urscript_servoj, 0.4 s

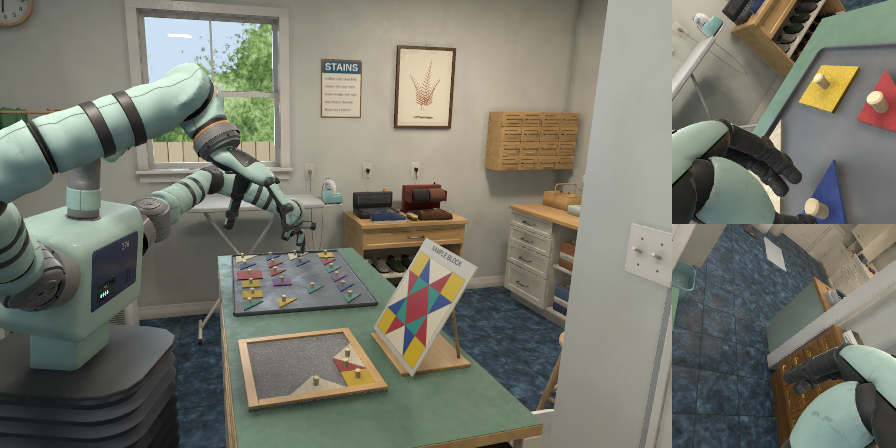R joints 143 83 -100 94 -119 108 -158, 499 -308 1287, 0 0 -100, 94 -34 0, 81, tips 13 -10 103, 18 89 104, 3 90 105. L joints 89 102 -112 76 94 -70 112, 399 720 940, 0 0 -100, -1 -100 0, 24, tips 12 -22 105, 20 -58 105, 5 -58 105. Torso joints 232. Base. Camera 658 -953 1447, -7 97 -23, 100 8 1
servoj([2.5032, 1.4457, -1.7500, 1.6457, -2.0834, 1.8891, -2.7632]) # right
rq_move(0) # right
set_thumb([0.013, -0.010, 0.103]) # right
set_index([0.018, 0.089, 0.104]) # right
set_middle([0.003, 0.090, 0.105]) # right
servoj([1.5578, 1.7717, -1.9550, 1.3196, 1.6364, -1.2216, 1.9615]) # left
rq_move(180) # left
set_thumb([0.012, -0.022, 0.105]) # left
set_index([0.020, -0.058, 0.105]) # left
set_middle([0.005, -0.058, 0.105]) # left
set_torso([0.232])
set_base([0.000, 0.000, 0.0000])

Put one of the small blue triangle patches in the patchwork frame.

servoj([2.5041, 1.4465, -1.7501, 1.6468, -2.0837, 1.8900, -2.7634]) # right
servoj([1.5025, 1.7385, -1.9697, 1.3044, 1.6151, -1.1482, 1.9794]) # left
rq_move(223) # left
set_thumb([0.012, -0.029, 0.105]) # left
set_index([0.020, -0.048, 0.106]) # left
set_middle([0.005, -0.051, 0.105]) # left
